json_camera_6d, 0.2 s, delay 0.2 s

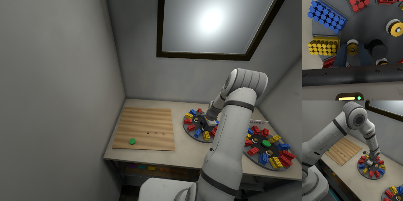R 406 205 890, 0 74 67, -5 -67 74, 24. Base. Camera 807, 0 -74 -67
{"arm": {"position": [0.406, 0.205, 0.890], "rotation": [-0.999, 0.035, -0.039, -0.053, -0.672, 0.739], "gripper": 0.024}, "base": [0.000, 0.000, 0.000]}

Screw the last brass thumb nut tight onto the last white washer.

{"arm": {"position": [0.406, 0.205, 0.890], "rotation": [-0.598, -0.541, 0.592, 0.801, -0.402, 0.443], "gripper": 0.017}, "base": [0.000, 0.000, 0.000]}
